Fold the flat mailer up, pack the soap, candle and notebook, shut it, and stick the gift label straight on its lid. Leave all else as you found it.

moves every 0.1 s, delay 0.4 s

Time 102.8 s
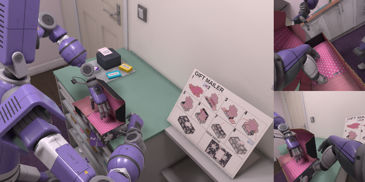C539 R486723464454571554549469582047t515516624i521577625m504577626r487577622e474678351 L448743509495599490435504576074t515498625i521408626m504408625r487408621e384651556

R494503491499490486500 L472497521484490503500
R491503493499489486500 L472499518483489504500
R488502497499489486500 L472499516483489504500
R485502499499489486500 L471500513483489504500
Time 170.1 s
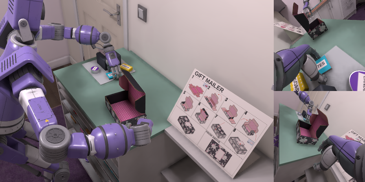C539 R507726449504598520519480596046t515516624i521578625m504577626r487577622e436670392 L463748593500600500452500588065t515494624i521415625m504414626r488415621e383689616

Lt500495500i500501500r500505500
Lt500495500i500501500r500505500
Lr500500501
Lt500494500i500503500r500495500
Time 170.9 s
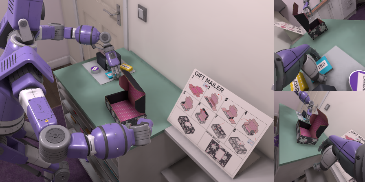C539 R506726449504598520519480596046t515516624i521578625m504577626r487577622e436670392 L463748593500600500452500588064t515492624i521414625m504412625r487424622e383689616

L499498502500498500500t500504500
L498500502500497500500m500499500
L498500503499496500500t500501500m500501500
Lm500501500
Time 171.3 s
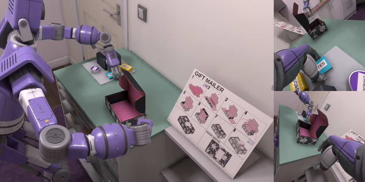C539 R507726449504598520519480596046t515516624i521578625m504577626r487577622e436670392 L463748593500600500452500588064t515492624i521414625m504412625r488422622e382689617

L500500501
hold
Lr500494500
Lt500497500i500503500m500503500r500503500
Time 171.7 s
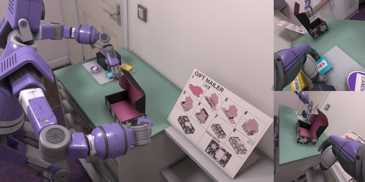C539 R507726449504598520519480596046t515516624i521578625m504577626r487577622e436670392 L463748594500600500448500586068t515494624i521412625m504411625r488423622e381689617

Lt500494500i500506500m500505500r500505500
Lr500505500
L500501500t500495500i500505500m500505500r500505500
Lt499500500i500505500m500505500r500500499
Li500505500m500505500
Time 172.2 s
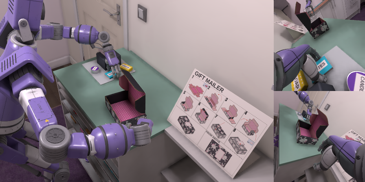C539 R507726449504598520519480596046t515516624i521578625m504577626r487577622e436670392 L463748594500600500448500586065t515493624i521413625m504413625r487422622e381689617

Li499500500m500505500
Li500499500m500504500
Lt500499500m500505500r500499501
Lt500495500i500502500m500501500
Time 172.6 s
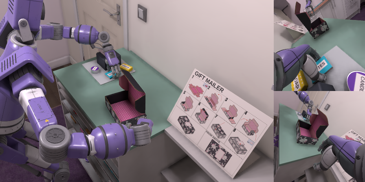C539 R507726449504598520519480596046t515516624i521578625m504577626r487577622e436670392 L463748594500600500448500586057t515491624i521419625m504419625r487425622e381689617

Lt501488500i500506500m500501500r500501500
Lt501481498i500510499m500503499r500502500
Lt501481498i500510499m500505499r500503499
Lt501481498i500511499m500507499
Li500512499
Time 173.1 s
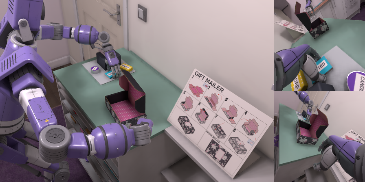C539 R507726449504598520519480596046t515516624i521578625m504577626r487577622e436670392 L463748594500600500448500586054t515490625i521420625m504422625r487424622e381689617

hold
L500501500
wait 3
L500498500
L500495500
L500487500
L500480500
L500473500
L500471500e498486506
L500478500t499481498i499511498
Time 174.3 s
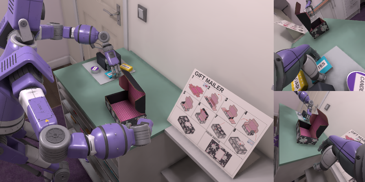C539 R507726449504598520519480596046t515516624i521578625m504577626r487577622e436670392 L463747594500600500448500586053t515490625i521421626m504423626r487425621e381688617

L500489500
L500497500500500500500
hold
hold
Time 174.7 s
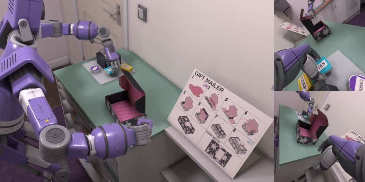C539 R507726449504598520519480596046t515516624i521578625m504577626r487577622e436670392 L463736595500600500448500586053t515490625i521421626m504423626r487425621e380684620

hold
L498494482500492500500
L496488464500484500500
L495485453500480500500
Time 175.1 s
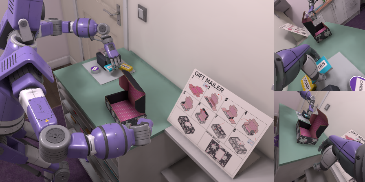C539 R507726449504598520519480596046t515516624i521578625m504577626r487577622e436670392 L463735594500600500448500586053t514490625i521421625m504423626r487425621e380683620

L495486454500479500500
L492490456500479500500
L488496461499480500500
L485499461499479500500
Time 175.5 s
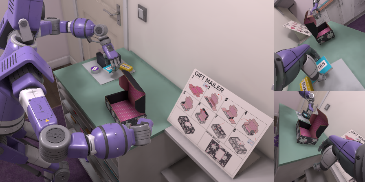C539 R506726449504598520519480596046t515516624i521578625m504577626r487577622e436670392 L462731583500600500434500575053t514490625i521421625m504423626r487425621e377682621

L486500462499479500500
L486501461499479500500
L488501461500480500500t501481498m501507498r501501500
L492500457500480500500e530525480
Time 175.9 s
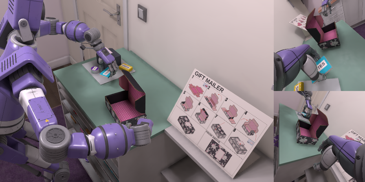C539 R507726449504598520519480596046t515516624i521578625m504577626r487577622e436670392 L457728566500600500415500553053t514490625i521421625m504423626r487425621e375684621

L498500454500480500500e541529470
L504500448500480500500e550532458
L509501445500480500500e554531446
L521502447500480500500e554524440
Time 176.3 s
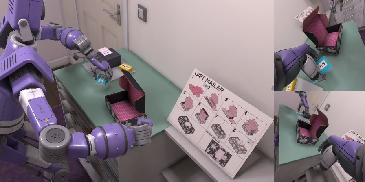C539 R506726449504598520519480596046t515516624i521578625m504577626r487577622e436670392 L452729550500600500404500527053t514490625i521421625m504423625r488425621e383692615

L532504454500480500500e548516439
L541504463500482500500e541507445
L545505471500484500500e533500452
L545508479500487500500
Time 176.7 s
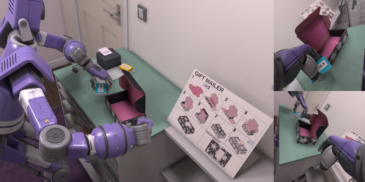C539 R507726449504598520519480596046t515516624i521578625m504577626r487577622e436670392 L457729529500600500400500499053t514490625i521421625m504423625r488425621e403704595

L541512486500490499500t502481498m500507498r499501500
L526521495500495499500
L511529500
L503534502
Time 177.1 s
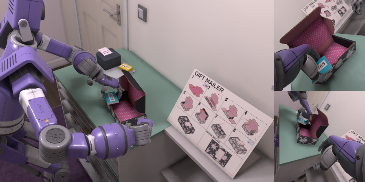C539 R507726449504598520519480596046t515516624i521578625m504577626r487577622e436670392 L474731516499600500403499476053t514490625i521421625m504423625r488425621e418705575

L501533501e491509501
L500525501e494506501
L500514501e497503501
L499506501
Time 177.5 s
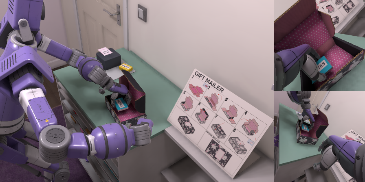C539 R507726449504598520519480596046t515516624i521578625m504577626r487577622e436670392 L481742514500600500404500471053t515490625i521421625m504423625r487425621e417708571

hold
hold
hold
L500501500500499500500t500490499i500505499m500503499
